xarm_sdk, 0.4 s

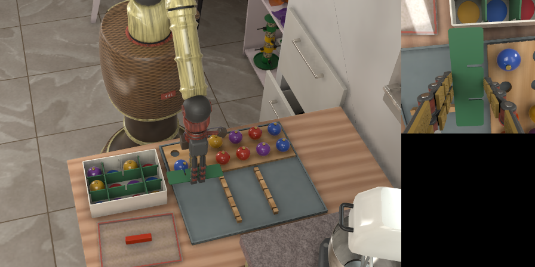R 654 -103 113, 0 1 -100, -98 20 0, 51. Base. Camera 1717 -641 1557, -61 31 -73, 43 90 3
arm.set_servo_cartesian([654.1, -103.0, 112.7, 179.9, 0.3, -101.7])
arm.set_gripper_position(326)
base.move(0.0, 0.0, 0.0)

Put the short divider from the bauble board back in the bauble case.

arm.set_servo_cartesian([631.4, -112.9, 113.4, 180.0, 0.3, -83.7])
arm.set_gripper_position(277)
base.move(0.1, 0.1, 0.0)
